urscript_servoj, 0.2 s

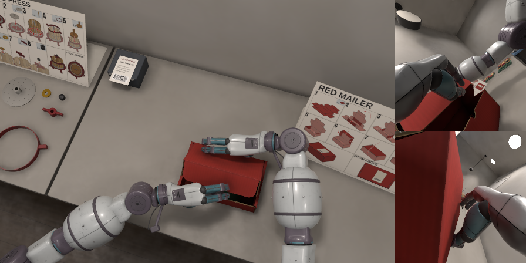R joints 69 19 -31 68 105 -86 -92, 774 -3 912, 4 60 -80, -37 76 54, 105, tips 21 -4 153, 30 121 154, 6 121 154. L joints 38 34 -35 117 94 -21 -65, 617 -55 958, 49 -69 -53, -12 55 -83, 4, tips 21 -46 153, 30 -71 155, 6 -72 155. Torso joints 473. Base. Camera 325 -127 2194, 35 16 -92, 35 -94 -3
servoj([1.1969, 0.3252, -0.5423, 1.1891, 1.8319, -1.4935, -1.5980]) # right
rq_move(31) # right
set_thumb([0.021, -0.004, 0.153]) # right
set_index([0.030, 0.121, 0.154]) # right
set_middle([0.006, 0.121, 0.154]) # right
servoj([0.6645, 0.5882, -0.6040, 2.0503, 1.6484, -0.3716, -1.1284]) # left
rq_move(246) # left
set_thumb([0.021, -0.046, 0.153]) # left
set_index([0.030, -0.071, 0.155]) # left
set_middle([0.006, -0.072, 0.155]) # left
set_torso([0.473])
set_base([0.000, 0.000, 0.0000])

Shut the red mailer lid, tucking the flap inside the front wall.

servoj([1.1928, 0.3314, -0.5471, 1.2049, 1.8201, -1.4980, -1.6237]) # right
rq_move(29) # right
set_thumb([0.023, -0.005, 0.152]) # right
set_index([0.031, 0.120, 0.155]) # right
set_middle([0.006, 0.120, 0.154]) # right
servoj([0.6880, 0.6115, -0.6459, 2.0487, 1.5179, -0.3586, -1.0340]) # left
rq_move(247) # left
set_middle([0.006, -0.069, 0.154]) # left
set_base([0.000, 0.000, -0.0001])
